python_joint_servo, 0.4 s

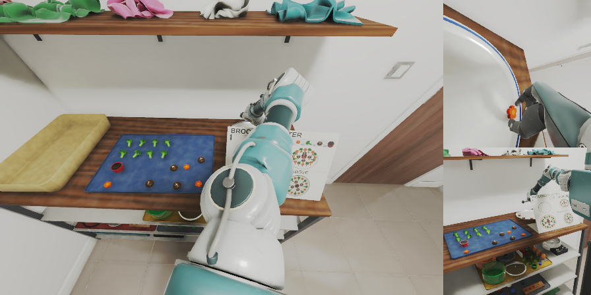R joints 69 106 -129 65 82 -62 94, -44 -743 26, -31 28 -91, -67 -74 0, 18, tips 14 24 124, 15 69 125, 7 45 65, -10 42 58, -22 41 53. Torso joints 782. Base. Head -76 48. Camera 69 -85 641, 16 -65 -75, -97 -24 0
arm.servo_j([1.199, 1.848, -2.247, 1.131, 1.426, -1.088, 1.640])
arm.gripper.move(0.018)
arm.move_thumb(0.014, 0.024, 0.124)
arm.move_index(0.015, 0.069, 0.125)
arm.move_middle(0.007, 0.045, 0.065)
arm.move_ring(-0.010, 0.042, 0.058)
arm.move_little(-0.022, 0.041, 0.053)
torso.move(0.782)
base.move(0.000, 0.000, 0.000)
head.move(-1.325, 0.837)

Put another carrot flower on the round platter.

arm.servo_j([1.187, 1.947, -2.053, 1.246, 1.289, -1.210, 1.631])
arm.gripper.move(0.025)
arm.move_thumb(0.015, 0.020, 0.124)
arm.move_index(0.015, 0.074, 0.125)
arm.move_middle(0.007, 0.043, 0.073)
arm.move_ring(-0.010, 0.041, 0.064)
arm.move_little(-0.021, 0.040, 0.058)
